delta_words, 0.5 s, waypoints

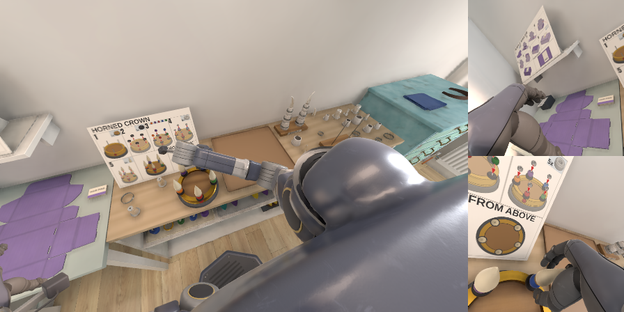R -150 585 424, -1 100 0, 18 0 98, 39, tips 15 20 124, 23 73 125, 6 74 125, -10 41 65, -22 40 57. L -484 433 21, -46 83 33, 67 56 -49, 96, tips 15 12 123, 21 -106 124, 4 -106 125, -13 -107 122, -28 -104 102. Base. Head -37 52. Camera 696, 0 78 62, 100 0 0

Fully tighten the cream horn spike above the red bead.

R right 1 down 1 ccw 45 open 1t500500500i500501500m500501499r500500502l501499502 L right 0 B500500500
